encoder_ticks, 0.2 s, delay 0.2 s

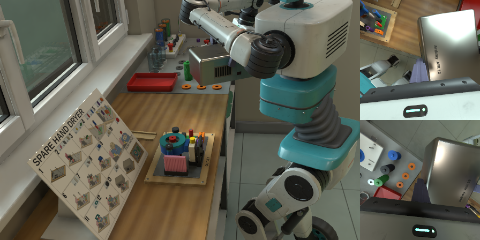R joints 94 33 -81 82 -84 102 -5, 508 -173 210, -7 5 -100, -82 56 9, 0. L joints 107 -9 -92 95 96 -99 157, 352 -72 207, 24 21 -95, 81 -58 8, 0. Torso joints 314. Base. Camera -409 1119 764, 58 -65 -50, -77 -63 -8
3113,2428,1127,2985,1097,3208,1987,0,3269,1942,1003,3126,3139,923,3840,0,314,0,0,2048

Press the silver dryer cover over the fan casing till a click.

3112,2427,1129,2986,1107,3211,1986,0,3272,1943,1004,3127,3130,927,3841,0,314,0,0,2080
